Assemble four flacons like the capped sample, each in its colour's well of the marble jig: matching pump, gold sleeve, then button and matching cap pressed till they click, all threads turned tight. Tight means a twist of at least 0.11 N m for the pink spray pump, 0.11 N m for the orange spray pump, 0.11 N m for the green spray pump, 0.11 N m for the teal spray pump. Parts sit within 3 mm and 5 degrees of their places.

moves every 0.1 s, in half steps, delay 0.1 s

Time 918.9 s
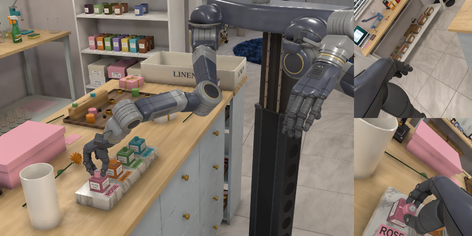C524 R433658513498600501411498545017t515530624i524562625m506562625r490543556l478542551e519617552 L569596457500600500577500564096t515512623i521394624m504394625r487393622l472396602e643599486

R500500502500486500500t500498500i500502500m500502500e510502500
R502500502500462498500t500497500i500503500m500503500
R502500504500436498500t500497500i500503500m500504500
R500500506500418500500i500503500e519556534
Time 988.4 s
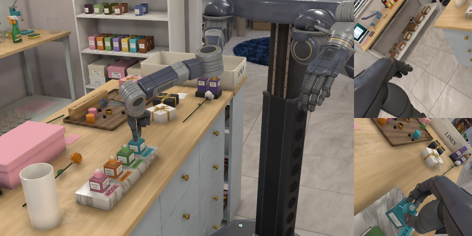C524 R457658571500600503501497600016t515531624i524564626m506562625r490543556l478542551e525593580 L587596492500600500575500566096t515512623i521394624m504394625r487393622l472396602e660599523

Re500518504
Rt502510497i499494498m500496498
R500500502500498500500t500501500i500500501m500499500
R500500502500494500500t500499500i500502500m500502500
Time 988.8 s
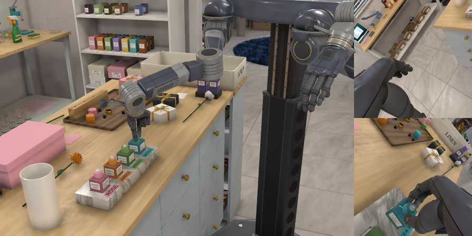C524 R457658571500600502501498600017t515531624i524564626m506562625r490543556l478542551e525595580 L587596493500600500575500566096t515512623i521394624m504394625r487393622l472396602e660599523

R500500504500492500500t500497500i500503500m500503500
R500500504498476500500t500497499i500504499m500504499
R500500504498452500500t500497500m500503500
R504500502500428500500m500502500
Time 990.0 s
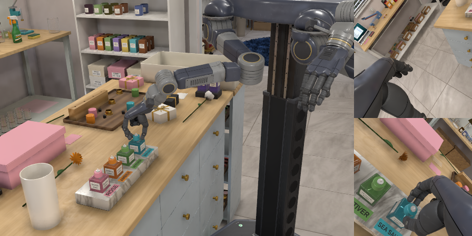C524 R457658571499600500401499517028t515525624i524569625m506568625r490541563l479539556e561601584 L587596493500600500575500566096t515512623i521394624m504394625r487393622l472396602e660599523

R502500504500430500500r500500502l500500502e490538508
R500500502500426500500
R498498502500422502500l501500501
R500498502498418502500l501500501
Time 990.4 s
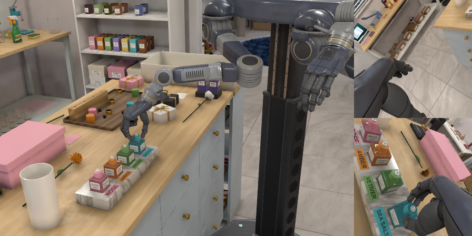C524 R458658572499600500407499463028t515525624i524569625m506568625r490541565l478539559e558605584 L587596493500600500575500566096t515512623i521394624m504394625r487393622l472396602e660599523

R500498502498408500500e420534500
R500500502500400498500
R500500502500398498500e392518504
R500502504498402498500
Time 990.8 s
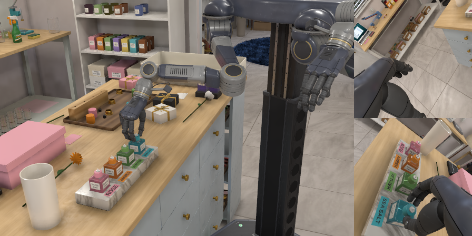C524 R457658572498600499451498413028t515525624i524569625m506568625r490541566l479539560e542613585 L587596493500600500575500566096t515512623i521394624m504394625r487393622l472396602e660599523

R500500504498412498500e408506514
R502500504500432498500
R502498504500464498500
hold
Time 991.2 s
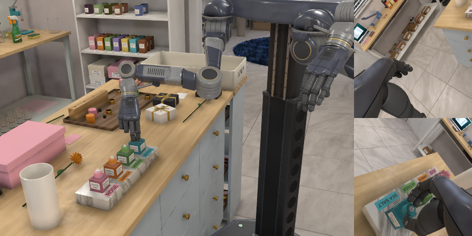C524 R457658572500600498516498401028t515525624i524569625m506568625r490541566l479539560e522615588 L587596493500600500575500566096t515512623i521394624m504394625r487393622l472396602e660599523

hold
hold
Rt500505500i500495500m500496500
R500500502
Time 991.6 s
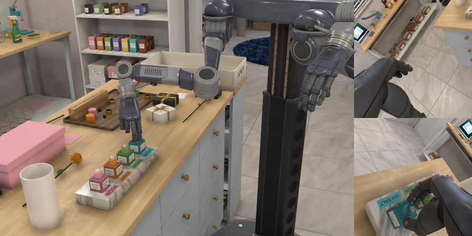C524 R457658572500600498518498402028t515525624i524569625m506568625r490541566l479539560e522615588 L587596493500600500575500566096t515512623i521394624m504394625r487393622l472396602e660599523

Ri500495500m501496500
Rt500499500i500495500m501496500
Ri500495500m500496500
Rt500501500i500499500m499500500
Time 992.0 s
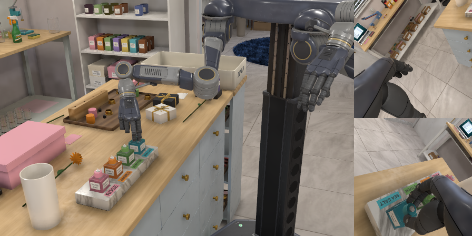C524 R457658572501600498518498402020t515528625i524563626m507563625r490541566l479539560e522615588 L587596493500600500575500566096t515512623i521394624m504394625r487393622l472396602e660599523

Rt501509498i500498499m500499499l500500499
Rt502517496i499495498m500496498r500500497l500500497
Rt502522493i498491497m500492496
Rt502519494m499491496r500500497l501500497
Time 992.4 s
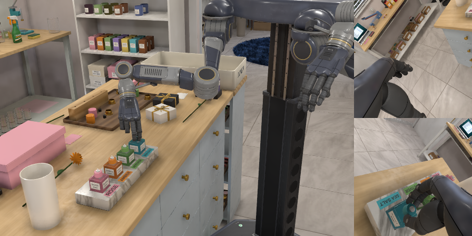C524 R457658572501600498518498402018t515529624i524562625m506562625r490541565l479539559e522615588 L587596493500600500575500566096t515512623i521394624m504394625r487393622l472396602e660599523

R502500502500510500500t502519494i498489497m499490496r500500497l501501498
R502500502500538500500l501501498e536496491
R502498502500568500500r500500497l500500498
R502500502500588502500l500500498e588490486
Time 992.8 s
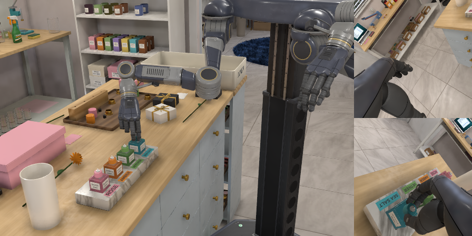C524 R457658572500600498505498400016t515530624i523562626m506562625r490541561l479540555e526614587 L587596493500600500575500566096t515512623i521394624m504394625r487393622l472396602e660599523

R502500502500598502500r500501497l500500498
R502500502500600500500e604480494
R502500502500598500500r500501498l500501498
R500500502500590500500e580454496
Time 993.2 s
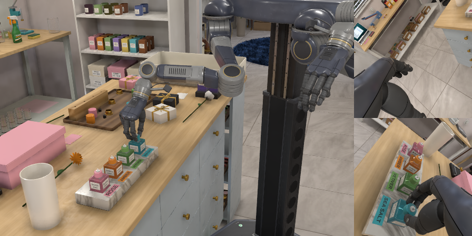C524 R458658572499600499431498427016t514530624i523562626m505562625r490541558l479540553e552610585 L587596493500600500575500566096t515512623i521394624m504394625r487393622l472396602e660599523

R500500502500584500500r500501498e558436491
R502500502502578500500
R502500500502570500500
R502500500502568500500
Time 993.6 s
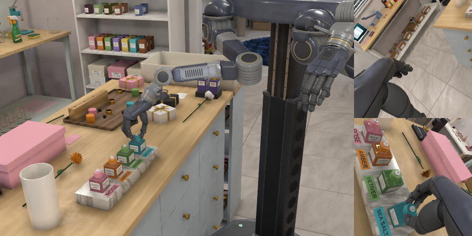C524 R458658572499600499403499475016t514530624i523562626m505562625r490542556l478541551e560601583 L587596492500600500575500566096t515512623i521394624m504394625r487393622l472396602e660599523

R502500500500570500500
R500500500500574500500
R500500502502578500500
R500502500502588500500e446510489
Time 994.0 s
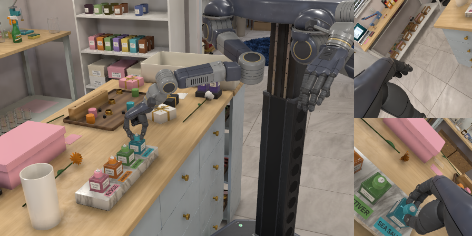C524 R458658571498600500404499528016t514530624i523562626m505562625r490542556l478541551e560602584 L587596493500600500575500566096t515512623i521394624m504394625r487393622l472396602e660599523

R498502500502598500500
R498500500500602500500
R500502502500600498500e392468486
R500500504500590498500
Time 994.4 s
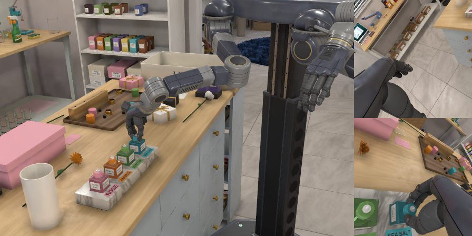C524 R458658571498600502446497584016t514530624i523562626m505562625r490542556l478541551e545603581 L587596493500600500575500566096t515512623i521394624m504394625r487393622l472396602e660599523

R500500502498574498500e404468500
R500498502498542498500
hold
hold
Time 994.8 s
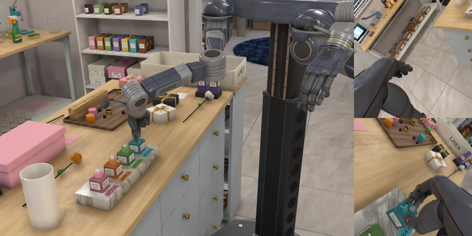C524 R457658571500600503496497600016t514530624i523562626m505562625r490542556l478541551e527596580 L587596493500600500575500566096t515512623i521394624m504394625r487393622l472396602e660599523

R502500502500500500500
hold
R500500504
Rt502514496i499493497m500494498l500501500
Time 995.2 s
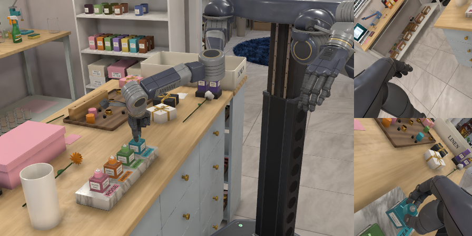C524 R458658571500600503496497600016t514530624i523562626m505562625r490542556l478541551e527596580 L587596493500600500575500566096t515512623i521394624m504394625r487393622l472396602e660599523

R500500502498496500500t500504499i500498499m500498499l500501500
R502500502498494500500t500499500i500501500m500501500l500499500
R502500502500492500500t500498500i500502500m500502500l500499500
R500500502500484500500t500497500i499503500m500503500
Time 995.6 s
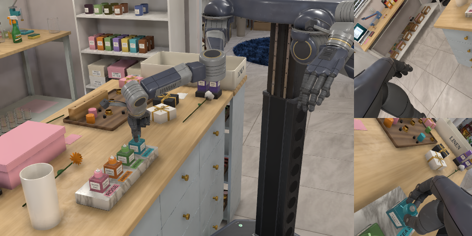C524 R458658571500600502494498600018t515529624i524563626m505563625r490542556l478542551e528597580 L587596493500600500575500566096t515512623i521394624m504394625r487393622l472396602e660599523

R500500504500462500500t500496500i499503500m500504500
R500498504500438500500t500497500i500503500e574518499
R502498504500418500500e594516504
R502498504500406500500i500502500r500498502l501499502
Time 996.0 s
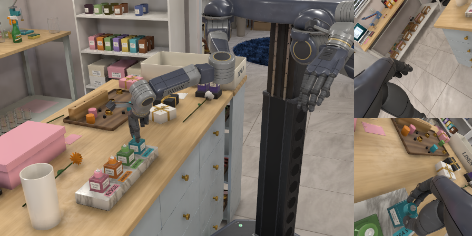C524 R457658571500600502466498594026t515526624i523567626m505567625r490542556l478541551e538599580 L587596492500600500575500566096t515512623i521394624m504394625r487393622l472396602e660599523

R502500504500402502500i500501500r500498506l501499505e592512516
R500500504500404502500m501501500r500499505l501499505
R500498504500414500500r500500503
R500498504500424500500r500500502l500500502e532470501
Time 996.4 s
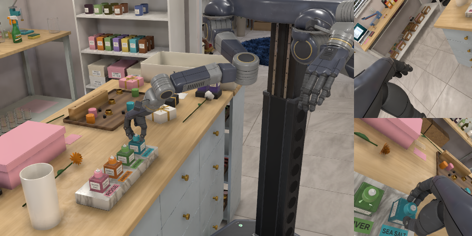C524 R458658571499600501408498540028t515525624i523569626m506568625r490541561l479540556e559600583 L587596493500600500575500566096t515512623i521394624m504394625r487393622l472396602e660599523

R500500504500430500500r500500502l500500502
R500500504500434500500e500472494
R500498504500436502500r500500502l500500502
R500500506500436502500r500500502
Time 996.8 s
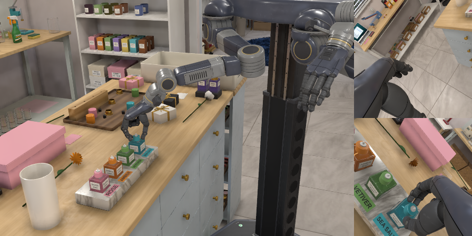C524 R458658571499600500400499495028t515525624i523569626m506568625r490541563l478539558e561594582 L587596492500600500575500566096t515512623i521394624m504394625r487393622l472396602e660599523

R500500504500432500500
R500498502500424500500r500500502l501500501
R498498502498416500500
R500500502498408500500e416536498
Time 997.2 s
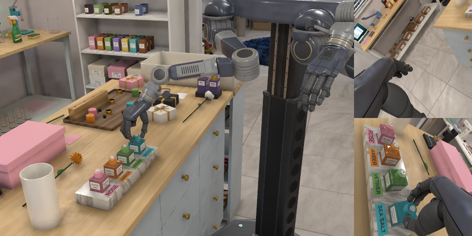C524 R458658572498600500416498446028t515525624i523569626m506568625r490541565l478539559e554599581 L587596493500600500575500566096t515512623i521394624m504394625r487393622l472396602e660599523

R500500502498402500500
R500498502500398500500e396524508
R500500502500404498500
R502500502498416498500
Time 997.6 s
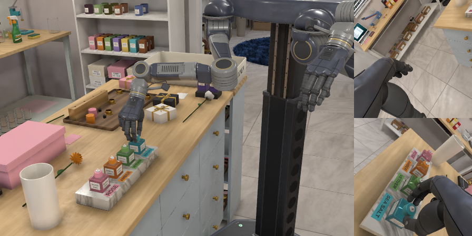C524 R457658572498600498473498404028t515525624i523569626m506568625r490540566l479539560e535606582 L587596493500600500575500566096t515512623i521394624m504394625r487393622l472396602e660599523

R502500506500440498500e442506513
R502500506500472498500
R502498502
hold
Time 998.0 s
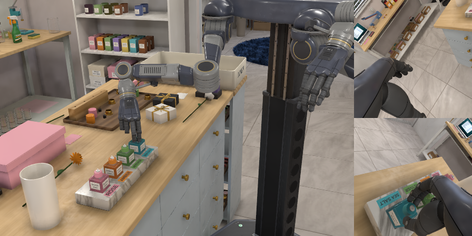C524 R457658572500600498518498402028t515525624i523569626m506568625r490540566l479539560e522608584 L587596493500600500575500566096t515512623i521394624m504394625r487393622l472396602e660599523

R500498502500500500500
Rt500505500i500494500m500495500
R500500504
Ri500494500m500495500
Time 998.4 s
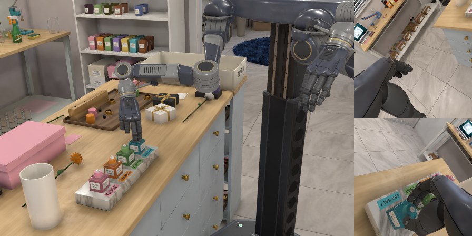C524 R457658572500600498518498402026t515526624i524568626m506567625r490540566l479539560e522608585 L587596493500600500575500566096t515512623i521394624m504394625r487393622l472396602e660599523

Rt500499500i500494500m500495500
Rt500501500i500498500m500499500
Rt501510497i499495498m500497498r500500499l500500499
Rt502521494i499492497m499494497r500500497l500500497
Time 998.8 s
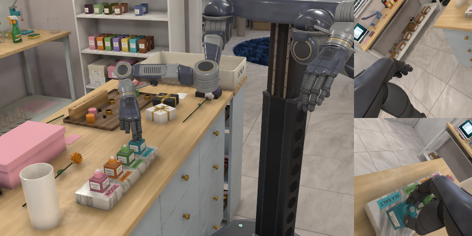C524 R458658572500600498518498402020t515527625i524562626m506562626r490540566l479539560e522608584 L587596493500600500575500566096t515512623i521394624m504394625r487393622l472396602e660599523

Rt503526491i498489495m499490495
R500500504500516500500t503523492i498488496r500500497
R500500502500546500500t503523492i498487496m500489496r500500497l501500498
R502498500500572500500i498487496l501501498e568486483
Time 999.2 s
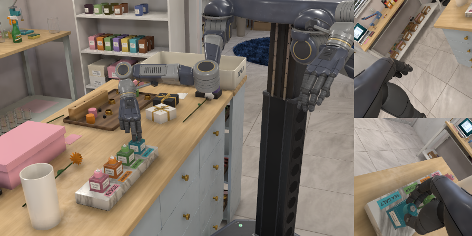C524 R457658572500600498513498401016t514531624i524562625m506562624r490540563l479539557e523608584 L587596493500600500575500566096t515512623i521394624m504394625r487393622l472396602e660599523

R502498500500588500500r500500497l501501498
R502500502500598500500r499500497l500500498e600480490
R500500502500602502500
R500500502500596502500r500501497l500500498e592462500
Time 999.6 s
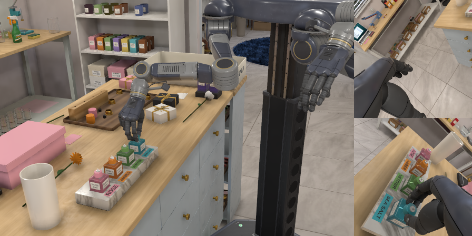C524 R458658572500600498451498413016t514531624i524561626m506562625r490540560l479540554e541604581 L587596493500600500575500566096t515512623i521394624m504394625r487393622l472396602e660599523

R500500504500584500500e568446497
R500500502502576500500e546436497
R502500500502568500500r499501499l500501499
R502500500500562500500
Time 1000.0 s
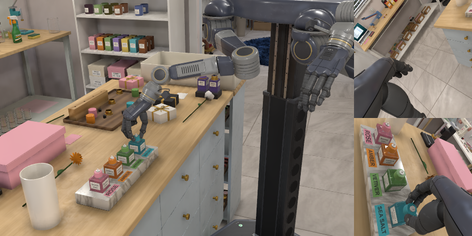C524 R458658572498600499408498462016t514531624i524561626m506562625r491541557l479540553e557594581 L587596492500600500575500566096t515512623i521394624m504394625r487393622l472396602e660599523

R502500500500558500500
R502500500502558500500t505523492r500501499l500501499
R500500500502564500500e498534504
R500500502500570500500
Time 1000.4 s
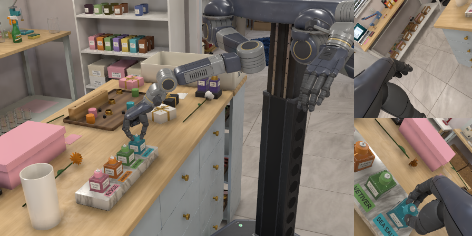C524 R458658571498600500400498507016t514531624i524561626m506562625r490542556l478541552e561592582 L587596493500600500575500566096t515512623i521394624m504394625r487393622l472396602e660599523

R500500502500578500500e466532497
R498500502500590498500
R498500502500598498500e416506486
R500500502500602500500
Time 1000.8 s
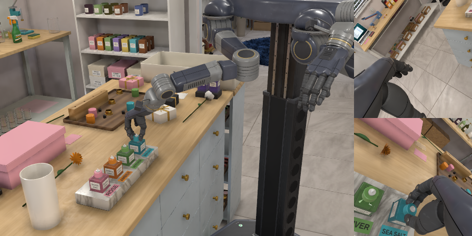C524 R458658571498600501421498562016t513531624i524561625m506562625r490542556l478542551e554598581 L587596493500600500575500566096t515512623i521394624m504394625r487393622l472396602e660599523

R500500502500598500500e388484492
R500500504500588498500t510522492m499487494r500501500
R502498504498566498500
R504498504498532500500t514522492m499485493
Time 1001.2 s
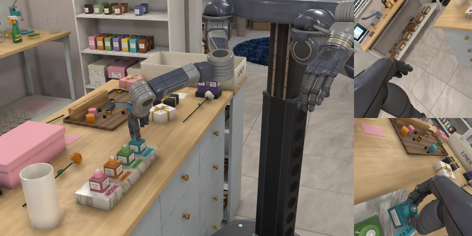C524 R457659571499600503482497598015t508532623i524559625m507564626r490543556l478542551e532596580 L587596492500600500575500566096t515512623i521394624m504394625r487393622l472396602e660599523

Rt517522492
hold
R504498502t517523492
hold
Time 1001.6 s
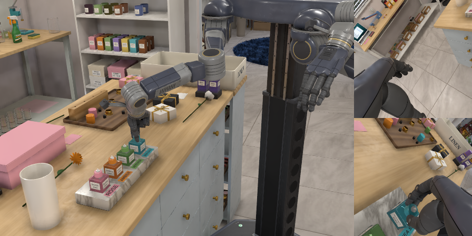C524 R457658571499600503495497600015t513531624i524558625m508565626r490543556l478542551e527595580 L587596493500600500575500566096t515512623i521394624m504394625r487393622l472396602e660599523

Rt506513496i498495498m499491496
Rt500501500i500499500m500499500
R504496504t499499500i500501500m500501500
Rt500497500i500503500m500502500
R504480502t501497500i500504500m500503500
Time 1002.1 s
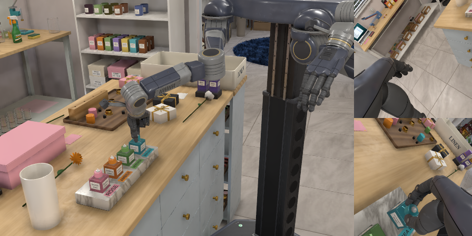C524 R457658571500600503495497600018t513529624i525559625m508567626r490543556l478542551e527595580 L587596493500600500575500566096t515512623i521394624m504394625r487393622l472396602e660599523

R502450504t501494500i500510500m500506500r500499502l500499501
R500438524500496500500t501490500i501516500m499508500r500497503l501498503e518468492
R499452568500486500500t501492500i499512500r500496505l501498506
R500472604500476500500i499506500r500499506l500499504
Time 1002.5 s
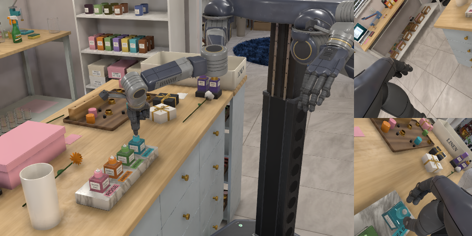C524 R457650573500600502494498600032t514523624i525569625m508572626r490542557l478541552e530591579 L587596492500600500575500566096t515512623i521394624m504394625r487393622l472396602e660599523

R500486626500466500500r500500505e570508499
R499496636500458500500l500500502e566510503
R501500640500452500500r500500502e554508505
R499500638502448500500r500500502e540496503
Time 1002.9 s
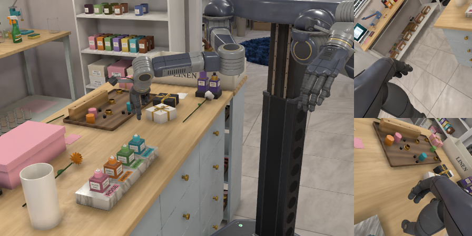C524 R457646598500600501470499595042t515518624i524575625m507575626r490540564l478540557e544592579 L587596493500600500575500566096t515512623i521394624m504394625r487393622l472396602e660599523

R499500638502444502500r500500502l501500501
R497500628500446502500e484446494
R498498602502458502500l500500501e460420493
R501498574502470502500e450408499
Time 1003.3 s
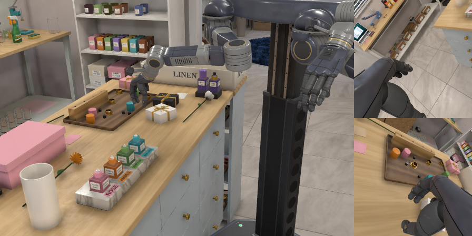C524 R457646627499600500435499576042t515518624i524575625m507575626r490540566l479540558e547585578 L587596493500600500575500566096t515512623i521394624m504394625r487393622l472396602e660599523

R499500560502474502500l500499501e438412509
R499500560502474502500e436436511
R503500564502474500500e434480511
R503500570500472500500
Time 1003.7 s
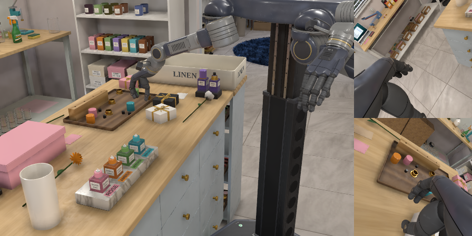C524 R457646641498600501420498560042t515518624i524575625m507575626r490540566l478539559e534567579 L587596493500600500575500566096t515512623i521394624m504394625r487393622l472396602e660599523

R499500570500470500500
R497500568500468502500
R499500574500464502500
R498498590500458500500e355566571
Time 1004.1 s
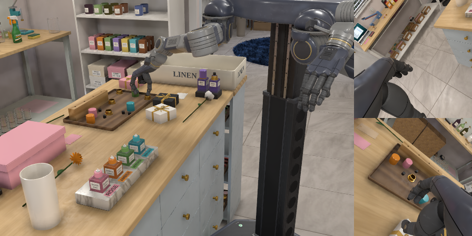C524 R457646656498600501409498542042t515518624i524575625m507575626r490540566l479539560e516578581 L587596493500600500575500566096t515512623i521394624m504394625r487393622l472396602e660599523

R498500604500454500500e336554609
R498500610500452500500e345544643
R500500614500452500500e371538662
R504502620498452502500e399536678
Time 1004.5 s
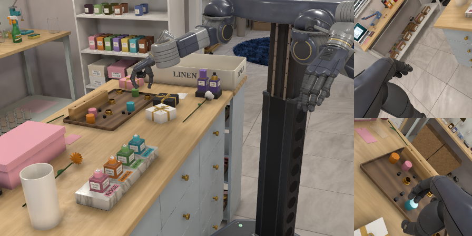C524 R456646677498600501400498509042t515518624i524575625m507575626r490540566l479539560e483591604 L587596493500600500575500566096t515512623i521394624m504394625r487393622l472396602e660599523

R503504628498452502500e426526687
R505514634500456500500e452498681
R505530632500460500500e481498672
R504548618500466502500e505522646
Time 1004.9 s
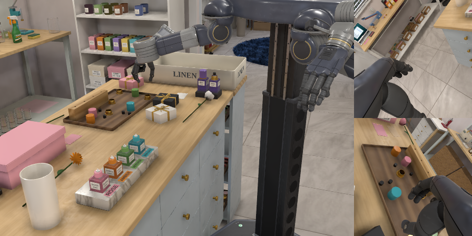C524 R456647705498600500404498473042t515518624i524575625m507575626r490540566l479539560e465595644 L587596493500600500575500566096t515512623i521394624m504394625r487393622l472396602e660599523

R502574596500476500500e520540610
R501586566502486500500e523540574
R501578534502494502500
R502554512502498502500
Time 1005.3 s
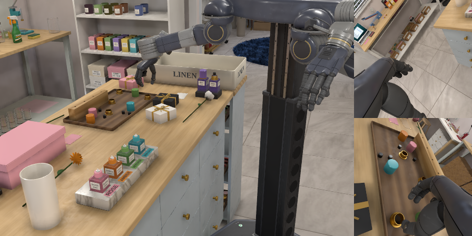C524 R456662726499600498411498454042t515518624i524575625m507575626r490540566l479539560e468602669 L587596493500600500575500566096t515512623i521394624m504394625r487393622l472396602e660599523

R502524502
hold
hold
hold
